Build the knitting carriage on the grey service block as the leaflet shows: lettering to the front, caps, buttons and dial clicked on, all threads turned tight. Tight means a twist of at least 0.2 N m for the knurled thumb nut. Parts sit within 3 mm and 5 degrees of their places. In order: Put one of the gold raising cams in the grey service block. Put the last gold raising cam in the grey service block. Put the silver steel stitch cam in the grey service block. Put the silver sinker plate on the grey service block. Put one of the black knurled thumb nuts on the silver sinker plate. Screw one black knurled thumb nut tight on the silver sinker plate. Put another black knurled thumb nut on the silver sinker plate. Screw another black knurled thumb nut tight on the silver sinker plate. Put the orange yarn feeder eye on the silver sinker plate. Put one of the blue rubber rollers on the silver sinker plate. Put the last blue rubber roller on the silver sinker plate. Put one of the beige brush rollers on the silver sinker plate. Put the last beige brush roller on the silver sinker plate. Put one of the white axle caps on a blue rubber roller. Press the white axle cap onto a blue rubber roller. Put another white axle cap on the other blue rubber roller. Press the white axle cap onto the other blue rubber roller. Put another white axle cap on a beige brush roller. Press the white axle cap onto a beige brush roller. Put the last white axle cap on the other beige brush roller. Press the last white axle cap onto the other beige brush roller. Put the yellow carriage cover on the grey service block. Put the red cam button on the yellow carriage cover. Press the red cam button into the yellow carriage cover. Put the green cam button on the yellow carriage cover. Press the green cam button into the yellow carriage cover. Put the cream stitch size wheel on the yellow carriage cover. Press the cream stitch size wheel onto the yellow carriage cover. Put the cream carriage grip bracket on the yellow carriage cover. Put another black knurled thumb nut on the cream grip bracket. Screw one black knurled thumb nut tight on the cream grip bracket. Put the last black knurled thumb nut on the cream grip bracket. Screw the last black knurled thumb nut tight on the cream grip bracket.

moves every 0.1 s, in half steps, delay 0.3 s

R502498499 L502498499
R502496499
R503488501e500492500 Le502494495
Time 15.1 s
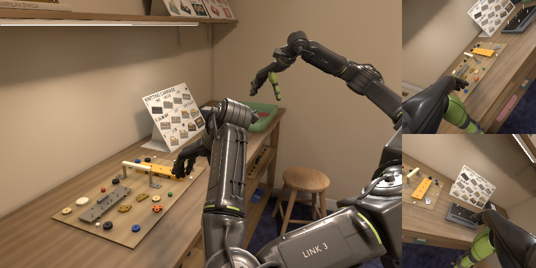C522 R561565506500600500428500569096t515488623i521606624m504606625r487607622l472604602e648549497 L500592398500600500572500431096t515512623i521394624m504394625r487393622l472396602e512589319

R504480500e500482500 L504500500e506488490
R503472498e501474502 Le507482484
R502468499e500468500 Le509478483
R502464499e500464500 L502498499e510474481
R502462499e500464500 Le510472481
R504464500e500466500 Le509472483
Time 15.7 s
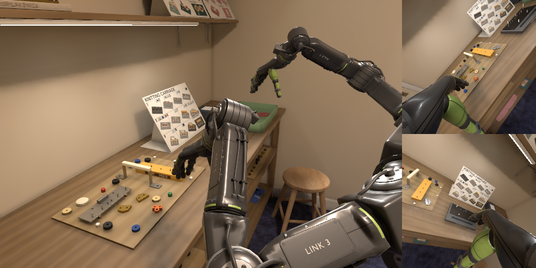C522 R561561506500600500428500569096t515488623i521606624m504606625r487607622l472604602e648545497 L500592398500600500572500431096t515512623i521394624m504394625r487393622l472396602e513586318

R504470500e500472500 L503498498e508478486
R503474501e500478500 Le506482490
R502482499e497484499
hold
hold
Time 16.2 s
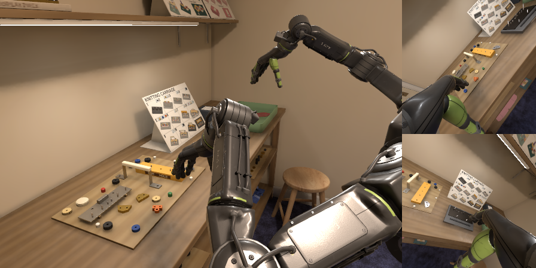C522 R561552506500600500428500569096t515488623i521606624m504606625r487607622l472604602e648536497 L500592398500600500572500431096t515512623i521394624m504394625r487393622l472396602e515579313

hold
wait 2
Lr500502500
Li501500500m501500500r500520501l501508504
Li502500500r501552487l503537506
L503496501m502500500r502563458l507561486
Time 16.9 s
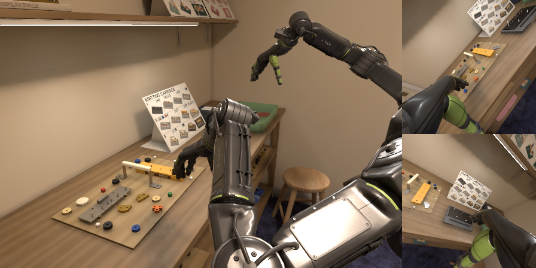C522 R560550506500600500428500569096t515488623i521606624m504606625r487607622l472604602e648534497 L500592398500600500572500431096t515512623i521394624m504394625r487393622l472396602e516578312

Li502500500r502543447l507555457
Lr502515460l504527453
Lr501502486l501504471
Lr500500498l500500493
Lr500500497l500500497
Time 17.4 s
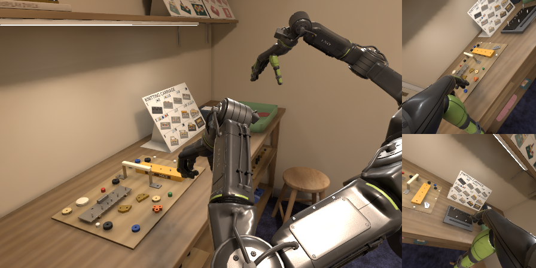C522 R560550506500600500428500569096t515488623i521606624m504606625r487607622l472604602e648534497 L500592398500600500573500431096t515512623i523395624m506394625r489460576l480461578e516578312

Lr500500498l500500498 B503497502
Lr500500498 B509491505
Lr500500498 B516485509
L502498508 B522479512
B528474515
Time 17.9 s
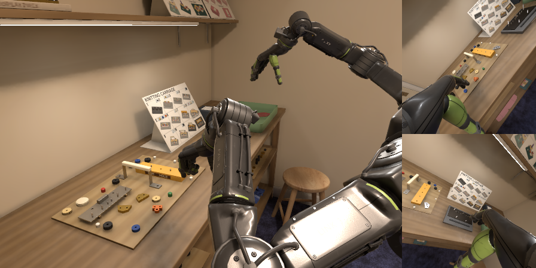C522 R560549506500600500427500569096t515488623i521606624m504606625r487607622l472604602e648534497 L500592398500600501573500431096t515512623i524395624m506394625r490460568l479461560e516578312

B533469518
R501498502 B538464520
B542460523
B546458525
B548456526
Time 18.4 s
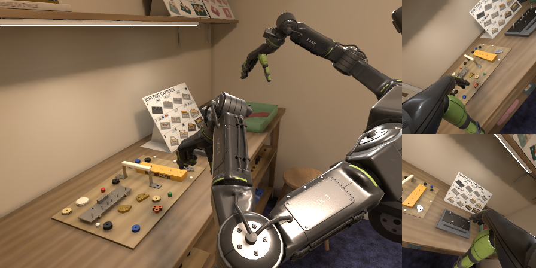C522 R552550523500600500424500565096t515488623i521606624m504606625r487607622l472604602e641534516 L498592411500600500576500435096t515512623i524395624m506394625r490460566l479461560e518578325

B550454527
B552452528
B551453528
B550454527
B549455526
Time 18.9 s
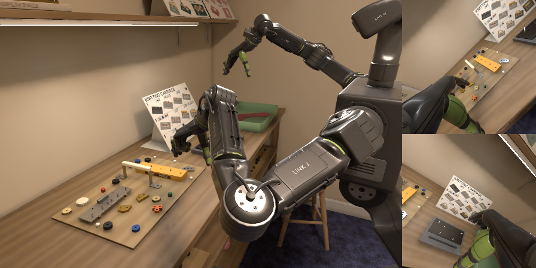C522 R535549549500600500418500557096t515488623i521606624m504606625r487607622l472604602e625534550 L492592433500600500582500443096t515512623i524395624m506394625r490460566l479461560e521578348

B546457525
B542461523
B538465521
B533470518
B528474515
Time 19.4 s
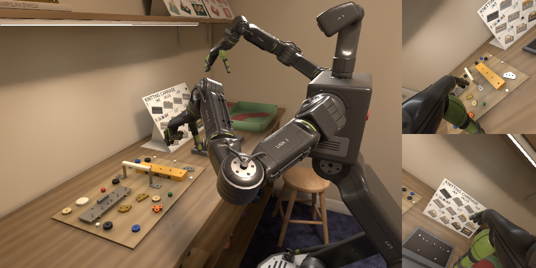C522 R515550575500600500412501548096t515488623i521606624m504606625r487607622l472604602e604534585 L484592455500600500588500452096t515512623i524395624m506394625r490460566l479461560e522577373

B522479512
B516485509
B509491505
hold
hold
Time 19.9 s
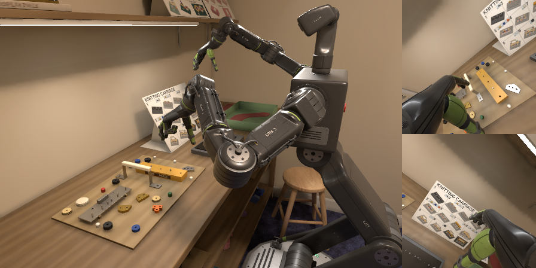C522 R502550589500600500410501543096t515488623i521606624m504606625r487607622l472604602e589534606 L478592468500600500590500457096t515512623i524395624m506394625r490460566l479461560e521577389

hold
hold
hold
hold
hold
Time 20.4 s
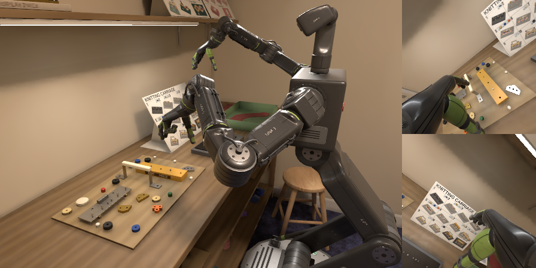C522 R502549589500600500409500543096t515488623i521606624m504606625r487607622l472604602e587534609 L478592468500600500591500458096t515512623i524395624m506394625r490460566l479461560e520577392

hold
hold
hold
L472528483500506500500t500492501i500511501m500508500
L442560466500514500500t500488501i500515501m500512500
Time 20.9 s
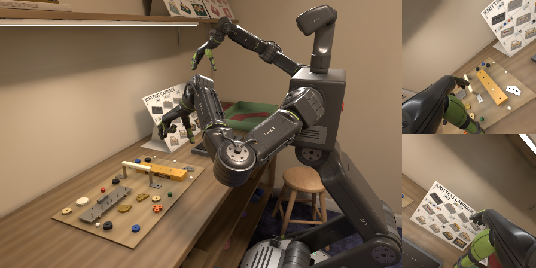C522 R501550590500600500409500543096t515488623i521606624m504606625r487607622l472604602e587534609 L478592468500600500591500458096t515512623i524395624m506394625r490460566l479461560e520577392

L432574456500516500500t500488501i500513500m500512500
L432572456501514502500t500488500i500511500m500512500
L433570457499514503500t500487500i500512500m500512500
L433572457499516503500t500487500i500513500m500512500
L434574459501516502500t500488500i500506500m500512500
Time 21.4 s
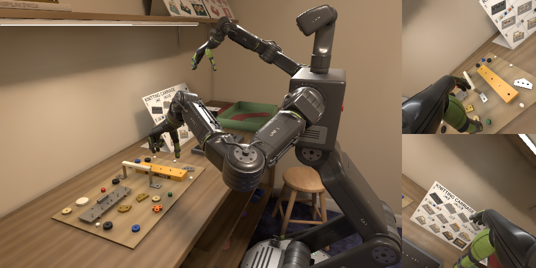C522 R501550590500600500410500543096t515488623i521606624m504606625r487607622l472604602e587534609 L466604462501600500586499449077t515500624i524410625m506406625r490460566l479461560e525578387

L436570460501514502500t500496500i500505500m500505500
L454566471498510501500t500497500m500505500
L475556484498506501500t500497500m500503500
L493534495i500502500
Lt501486498i499507499m500507498r500499498l500499498
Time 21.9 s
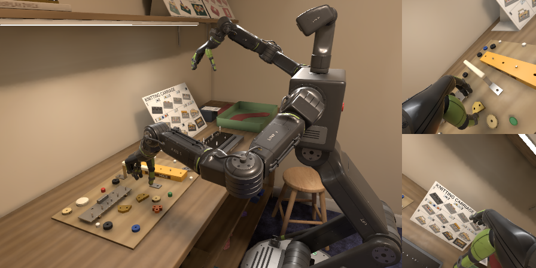C522 R501550590500600500410500543096t515488623i521606624m504606625r487607622l472604602e587534609 L448624451501600501578500438047t515485624i524423625m506422625r490460566l479461560e526583388

Lt500496500i500502500m500502500r500499500l500500499
Lt500502500i500498500m500499500r500500501l500500501
Ll500500501
hold
hold
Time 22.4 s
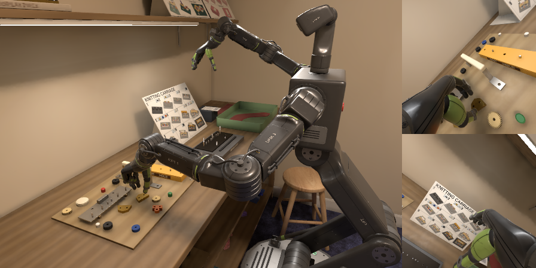C522 R501549590500600500410500543096t515488623i521606624m504606625r487607622l472604602e587534609 L446630450500600500577500436033t516476624i523428625m506427625r490459565l478461559e525586390

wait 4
L503494501
hold
hold
hold
L502506503501500502500
L501518506
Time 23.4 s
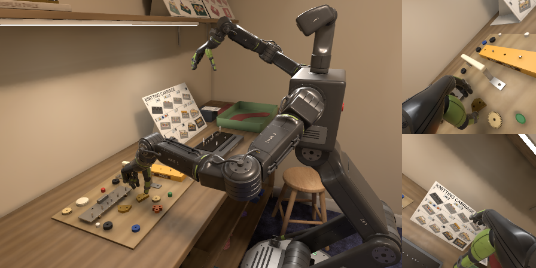C522 R501550590500600500410500543096t515488623i521606624m504606625r487607622l472604602e587534609 L445630450500600500577500436042t515482624i524424625m506425625r490460566l478461559e525586390

L502522503
L501522502
L501520502
L504518503
L503514501
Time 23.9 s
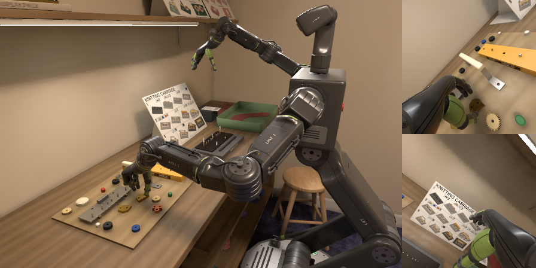C522 R501550590500600500410500543096t515488623i521606624m504606625r487607622l472604602e587534609 L445633450500600501577501436042t515482624i524424625m506425625r490460566l478461559e525587391

L503508501
L503502501
hold
hold
hold
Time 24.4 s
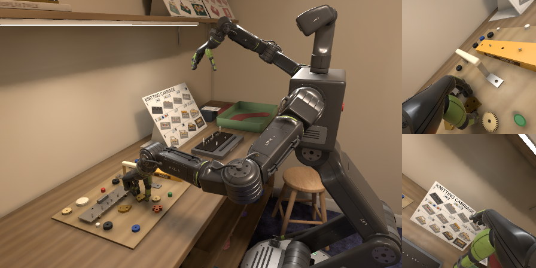C522 R501550590500600500410500543096t515488623i521606624m504606625r487607622l472604602e587534609 L445638450500600501577501437042t515482624i524424625m506425625r490460566l478461559e526589391

L503498501
hold
Li500501500
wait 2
Lt500495500i500505500m500505500
hold
Li500505500
Lt500496500i500505500m500505500
Lt500496500i500505500
Lt500496500i500505500m500505500
Lt500496500i500505500m500505500
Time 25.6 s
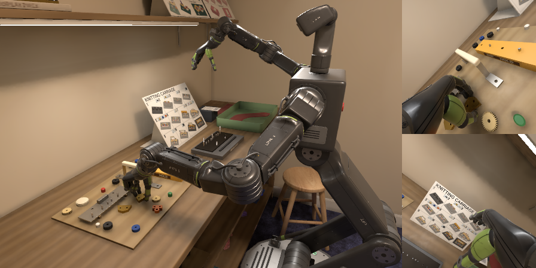C522 R501549590500600500410500543096t515488623i521606624m504606625r487607622l472604602e587534609 L445638450500600501577500436034t515479624i524429625m506429625r490460566l478461559e526589391

Lt500495500i500505500m500505500
Lt500499500i500505500m500499500
Lt500496499i500501499m500502499r500500499
Lt501489498i499503499m500505498r500500498l501500498
L503498501t501483496i499506498m500508497r500500497
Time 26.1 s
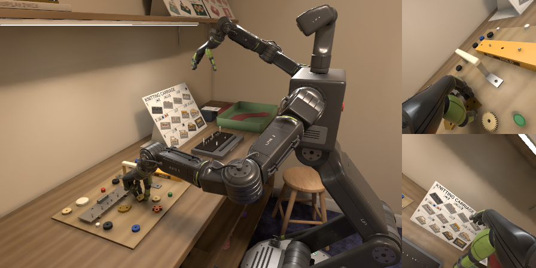C522 R501549590500600500410500543096t515488623i521606624m504606625r487607622l472604602e587534609 L445638450500600500577500437026t515476625i524436626m506435626r490460566l478461559e526589391

Lt501482496i499507498r500500497l501500497
Li499508497m500508497r500500497
Lr500500497l501500498
Lr500500497l501500498
Lr500500497l500500498
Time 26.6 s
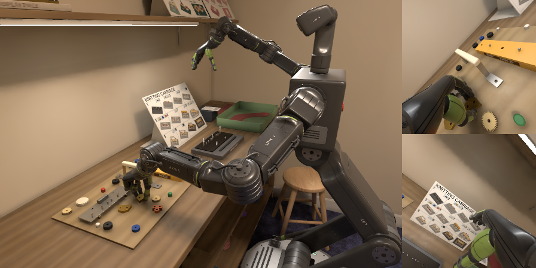C522 R501549590500600500410500543096t515488623i521606624m504606625r487607622l472604602e587534609 L445638450500600500577500436024t515475624i524437625m506435625r490460564l479461557e526589391

L501478502
L501444502t502483495r500499497l500500498
L501416502501498502500
L506406506
L515414526r499499498l500499499
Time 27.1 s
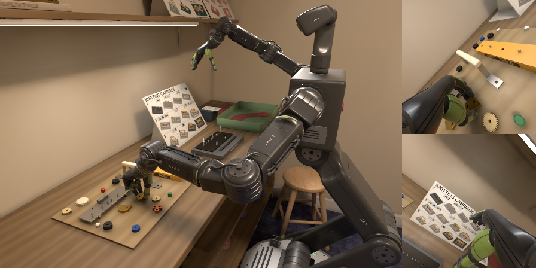C522 R501550590500600500410500543096t515488623i521606624m504606625r487607622l472604602e587534609 L445635451500600500577500436023t515475625i524437625m506435625r490460559l479461554e526589391

L531434556500498500500
L545456580
L554480596500496500500r500498499l500499499
L557494603502496499500
L558496605502496499500
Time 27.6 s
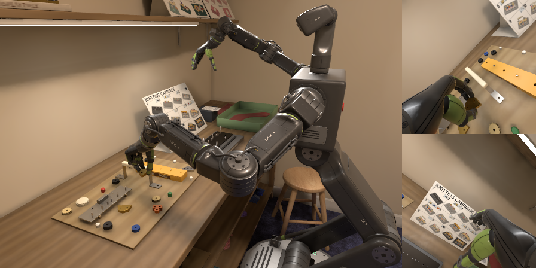C522 R501549590500600500410500543096t515488623i521606624m504606625r487607622l472604602e587534609 L450615459499600501578501438023t515474624i524437625m506435625r490459557l478460552e523584391

L558496605499496498500e466526562
L560498604499496498500
L557496603500496500500
L558496605500496500500
L560496604500496500500
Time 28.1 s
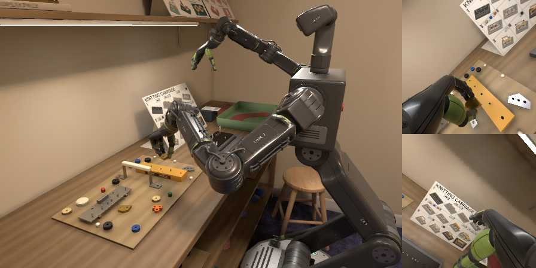C522 R501550590500600500410500543096t515488623i521606624m504606625r487607622l472604602e587534609 L465614486500600501581500441023t515474624i524437625m506435625r490457556l478459551e516590404

L559498602500496500500
L558496600500496500500
L557496603500496500500
L557498601500496500500e495504606
L558498600501496502500e499496606
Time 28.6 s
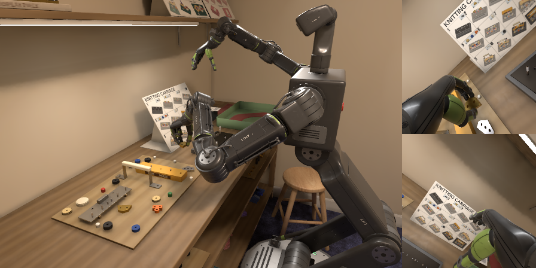C522 R501550590500600500410500543096t515488623i521606624m504606625r487607622l472604602e587534609 L480614514500600500583500445023t515474624i524437625m506435625r490457556l478459551e509597428

L559496602501496502500
L558496600500496500500e504476601
L555502595500496500500e499454588
L549510587500496500500e508464580
L538524564e519492558
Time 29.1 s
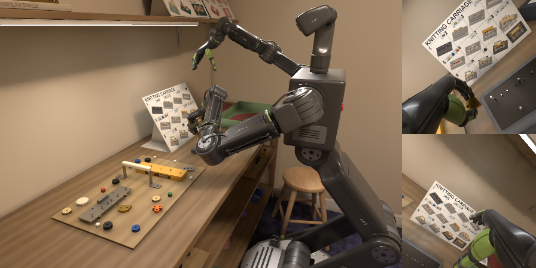C522 R501550590500600500410500543096t515488623i521606624m504606625r487607622l472604602e587534609 L496614542500600500586500448023t515474624i524437625m506435625r490457556l478459551e508599457

L518542529e516516521
L505540504
L499522494
hold
hold
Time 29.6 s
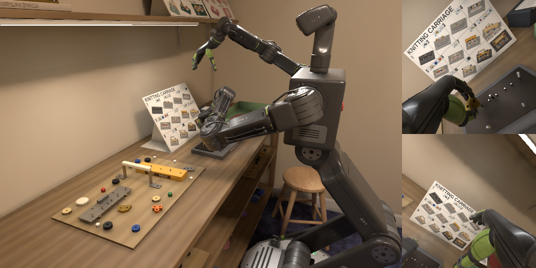C522 R501550591500600500410500543096t515488623i521606624m504606625r487607622l472604602e587534609 L505622560500600499587500450023t515474624i524437625m506435625r490457556l478459551e512595474

hold
hold
hold
L500498496500498500500
hold
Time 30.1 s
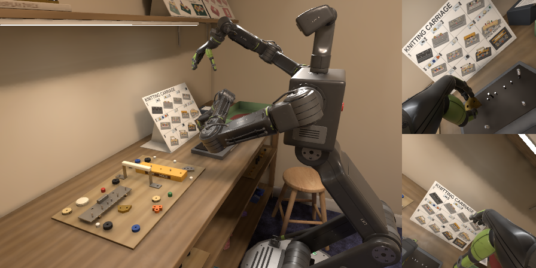C522 R501550590500600500410500543096t515488623i521606624m504606625r487607622l472604602e587534609 L505623559500600500587500450023t515474624i524437625m506435625r490457556l478459551e512595474

hold
L501496497
hold
L500498496
L499512494503502501500
L496526493
L497520495
hold
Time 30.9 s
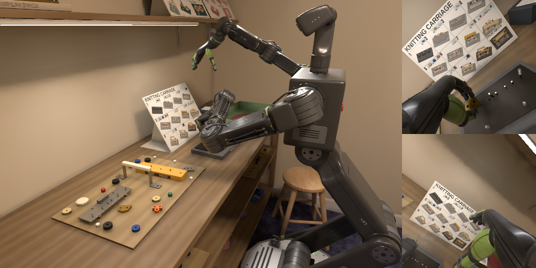C522 R501550590500600500410500543096t515488623i521606624m504606625r487607622l472604602e587534609 L505623559500600500587500451023t515474624i524437625m506435625r490457556l478459551e512595474

hold
hold
L501502497
L501508497500502500500
L501512497
L501510497
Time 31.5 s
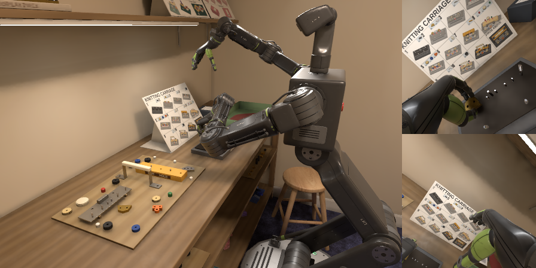C522 R501550590500600500410500543096t515488623i521606624m504606625r487607622l472604602e587534609 L504627558500600501587501450023t515474624i524437625m506435625r490457556l478459551e512597472

L501506497
hold
hold
hold
L502502499
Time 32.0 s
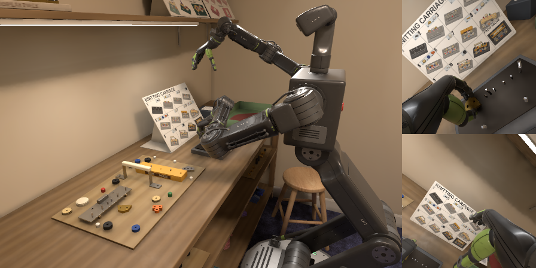C522 R501550590500600500410500543096t515488623i521606624m504606625r487607622l472604602e587534609 L504630558500600500586500450023t515474624i524437625m506435625r490457556l478459551e513599471

L502508499
L501510497
L501510497
hold
hold
hold
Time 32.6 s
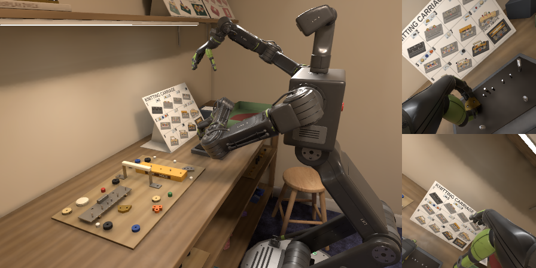C522 R501550590500600500410500543096t515488623i521606624m504606625r487607622l472604602e587534609 L504632559500600500586500450023t515474624i524437625m506435625r490457556l478459551e513600471

Lt501491498i499504499m500504498
Lt500499500i500501500m500501500
Lt500502500i500498500m500498500
Lt500504500i500496500m500496500
Lt500508500i500489500m500490500r500501502l500501501
Lt500508500i500489500m500490500r500503503l501503503
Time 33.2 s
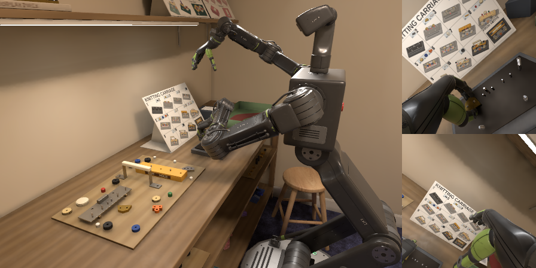C522 R501550590500600500410500543096t515488623i521606624m504606625r487607622l472604602e587534609 L504633559500600500586500450025t515476624i524436625m506434625r490457556l478459551e513600471

Lt500504500i500493500m500494500r500502506l501502505
Lt499500500r500501504l501501503
Lt500498500r500500503l500500502
Lr500500502l500500502
Lr500500502
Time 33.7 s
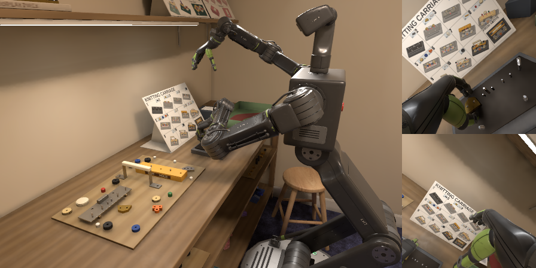C522 R501550590500600500410500543096t515488623i521606624m504606625r487607622l472604602e587534609 L504633559500600500586500450044t515483624i524425625m506424625r490460560l479461555e513600471

Lr500500502
L501478497r500500502l501500502
L501442497r500500502
L498416492501496502500r500500502e483460510
L490408478500490500500l500500501e477452504
L474426453500478500500e466444480
L455460420500462500500e459444452
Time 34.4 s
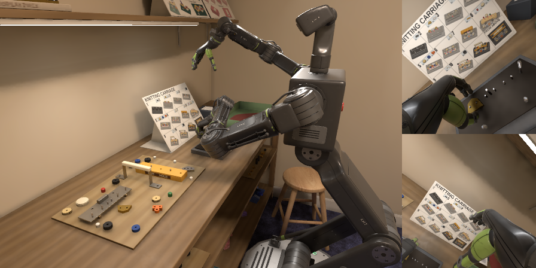C522 R501550590500600500410500543096t515488623i521606624m504606625r487607622l472604602e587534609 L504627558500600500586500450042t515482624i524425625m506424625r490460565l479461558e512598472

L444484396499450498500e469470437
L441494391499446498500e483494436
L441498391499446498500e481478433
L442500392499446498500e475450427
L441500391499446498500e477434426
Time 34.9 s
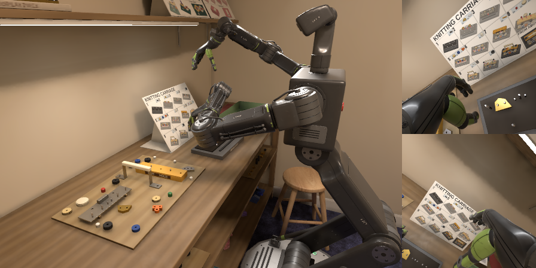C522 R501550590500600500410500543096t515488623i521606624m504606625r487607622l472604602e587534609 L495612543499600501597501475042t515482624i524425625m506424625r490460566l479461559e504586463

L440500389499446498500e483428425
L440498389497446499500e491430430
L439498390497446499500e497430437
L440498392500446500500e502432442
L441496391500446500500e506456449
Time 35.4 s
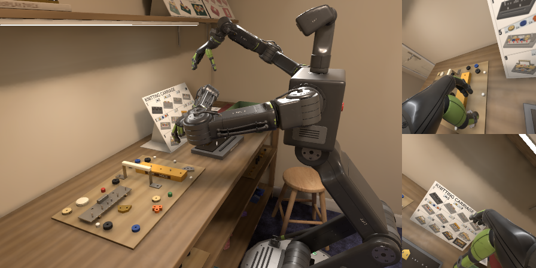C522 R501550590500600500410500543096t515488623i521606624m504606625r487607622l472604602e587534609 L479612514500600501597500525042t515482624i524425625m506424625r490460566l479461559e498573443

L441496391499448498500e509486451
L442498392500448500500e509498458
L441500391498446501500e510504465
L441498391498446501500e508502473
L442498392500448500500e506502478
